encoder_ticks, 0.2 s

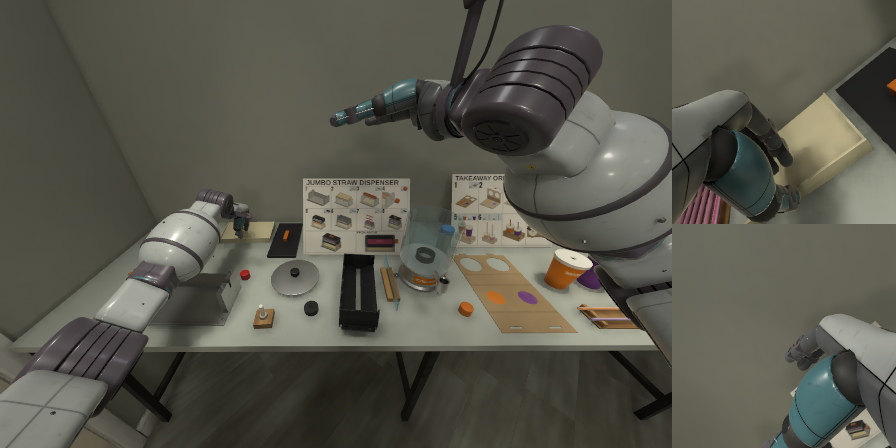R joints 88 57 -26 140 -139 83 -47, 655 -186 535, 67 70 -25, 72 -69 -3, 119, tips 21 -14 152, 30 130 154, 6 130 155. L joints 91 13 -40 52 28 -56 6, 1070 142 68, 19 11 -98, -95 26 -15, 24, tips 21 -36 153, 30 -80 155, 6 -80 155. Torso joints 415. Base. Camera 230 -24 588, 81 -23 -54, -27 -96 0
3051,2694,1756,3645,461,2998,1514,119,21,-14,152,30,130,154,6,130,155,3079,2201,1591,2636,2366,1413,2116,24,21,-36,153,30,-80,155,6,-80,155,415,0,0,2048

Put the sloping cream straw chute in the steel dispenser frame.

3051,2694,1756,3646,461,2998,1514,119,21,-14,152,30,130,154,6,130,155,3068,2195,1591,2618,2360,1438,2114,16,22,-44,151,30,-75,154,6,-77,154,415,0,0,2048
